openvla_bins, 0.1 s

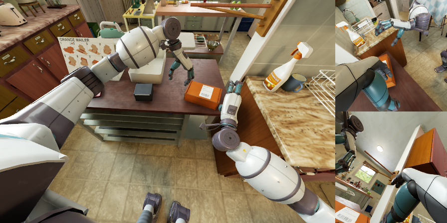R 310 -83 584, 34 -43 84, 20 -84 -51, 111, tips 21 -8 153, 30 124 155, 6 124 154. L 65 -189 668, -22 60 77, -95 -31 -3, 74, tips 21 -11 153, 30 -106 155, 6 -105 155. Base. Head 18 55. Camera 625, 0 -57 -82

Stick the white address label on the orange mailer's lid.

done
